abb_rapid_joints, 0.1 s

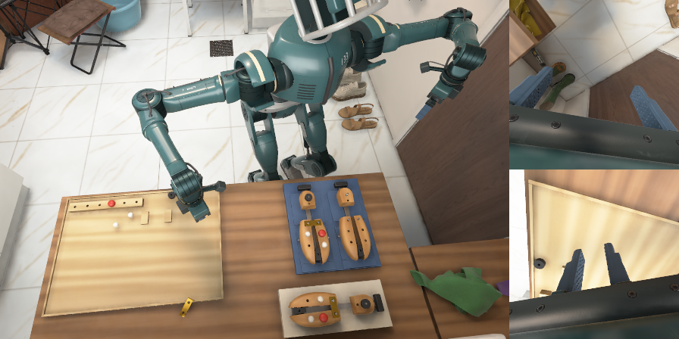R joints 97 102 -93 108 -90 94 -91, 305 -523 878, 0 0 -100, 99 13 0, 29. L joints 110 79 -86 127 -72 107 -107, 317 322 980, -1 0 -100, -39 92 0, 110. Torso joints 295. Base. Camera 653 -509 1756, -41 21 -89, 43 90 2
T_ROB_R: MoveAbsJ [97.4,102.0,-93.1,108.4,-90.2,94.5,-91.1], vmax, fine, tool0;
T_ROB_R: g_MoveTo 29.4;
T_ROB_L: MoveAbsJ [109.8,79.4,-85.8,127.0,-71.9,106.6,-106.6], vmax, fine, tool0;
T_ROB_L: g_MoveTo 110.0;
Set_torso [295.3];
Set_base [0.0,0.0,0.0];

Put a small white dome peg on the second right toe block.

T_ROB_R: MoveAbsJ [98.5,107.5,-93.2,102.0,-91.5,95.3,-95.5], vmax, fine, tool0;
T_ROB_L: MoveAbsJ [109.8,79.4,-86.0,127.1,-72.0,106.4,-106.7], vmax, fine, tool0;
Set_torso [296.4];
Set_base [0.0,-0.1,0.0];
